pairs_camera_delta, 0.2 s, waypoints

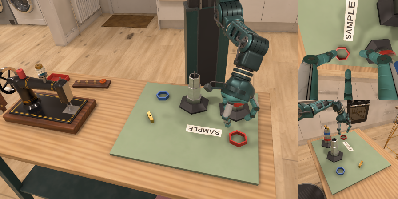R 289 57 841, 12 76 64, 66 -54 52, 67, tips 0 -42 153, 36 21 152, -36 21 152. Base. Camera 713, -11 -76 -64

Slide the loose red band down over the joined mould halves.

position x=+17 y=+38 z=-2 rotation rx=-1.2 ry=-2.7 rz=-1.3 grip=-1 thumb thumb_x=+0 thumb_y=+0 thumb_z=+0 index index_x=+0 index_y=+0 index_z=+0 middle middle_x=+0 middle_y=+0 middle_z=+0 | base forward=+0 left=+0 turn_left=+0.0
